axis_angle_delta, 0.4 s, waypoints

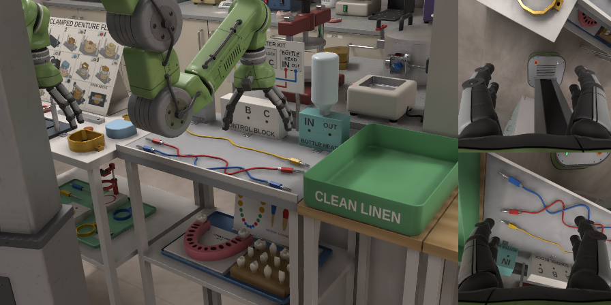R 404 -371 983, 5 -3 -100, 0 100 -3, 126, tips 18 -74 147, 18 74 147, -18 74 147, -18 -74 147. L 359 147 988, 0 0 -100, 0 -100 0, 126, tips 18 74 147, 18 -74 147, -18 -74 147, -18 74 147. Base. Camera -804 -604 1459, 88 22 -41, 22 -97 -5

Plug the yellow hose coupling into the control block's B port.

right position: 0.3 -0.1 -6.0; rotation: 0.02 0.06 -1.00 1.8; thumb: 0.0 0.2 0.0; index: 0.0 -0.2 0.0; middle: 0.0 -0.2 0.0; ring: 0.0 0.2 0.0
left position: 0.1 0.1 -0.1; rotation: -0.02 1.00 -0.04 0.1
base: 0.0 0.0 0.0
